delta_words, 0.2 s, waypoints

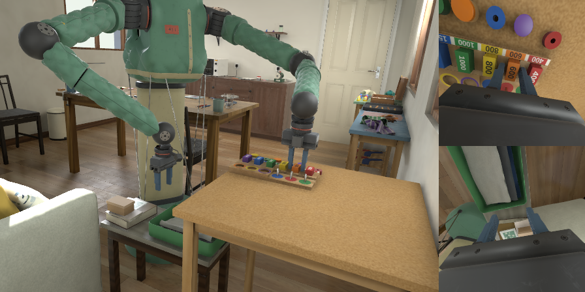R -195 511 1174, 0 100 0, -46 0 -89, 60. L 279 356 1021, 0 100 0, 89 0 -45, 31. Base. Camera 1151, 1 28 96, 100 -5 0

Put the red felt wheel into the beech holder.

L up 3 tipaway 0 open 5 B500500500
